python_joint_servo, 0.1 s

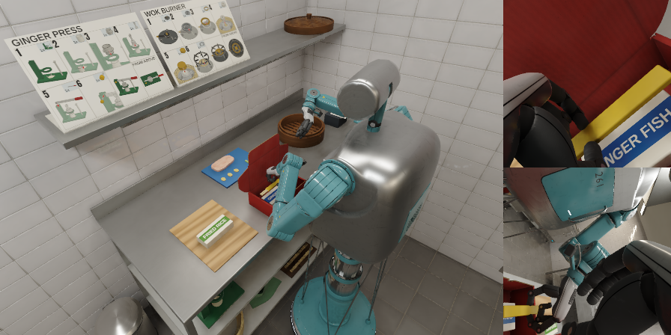R joints 51 43 -37 78 -53 97 66, 435 -193 272, 13 66 -74, -71 58 39, 34, tips 15 22 125, 21 71 126, 4 71 125. L joints 27 8 -54 109 -6 -97 54, 410 19 102, -1 1 -100, -100 -2 1, 8, tips 18 -30 106, 18 -63 108, 6 -45 63. Torso joints 462. Base. Camera -252 788 1027, 57 -54 -62, -72 -69 -6
right.servo_j([0.898, 0.750, -0.644, 1.361, -0.925, 1.700, 1.143])
right.gripper.move(0.034)
right.move_thumb(0.015, 0.022, 0.125)
right.move_index(0.021, 0.071, 0.126)
right.move_middle(0.004, 0.071, 0.125)
left.servo_j([0.474, 0.133, -0.947, 1.899, -0.098, -1.695, 0.950])
left.gripper.move(0.008)
left.move_thumb(0.018, -0.030, 0.106)
left.move_index(0.018, -0.063, 0.108)
left.move_middle(0.006, -0.045, 0.063)
torso.move(0.462)
base.move(0.000, 0.000, 0.000)

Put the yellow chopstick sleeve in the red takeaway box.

right.servo_j([0.897, 0.750, -0.643, 1.362, -0.924, 1.699, 1.144])
left.servo_j([0.491, 0.076, -0.966, 1.839, -0.120, -1.686, 0.963])
left.gripper.move(0.000)
left.move_thumb(0.017, -0.033, 0.105)
left.move_index(0.019, -0.057, 0.105)
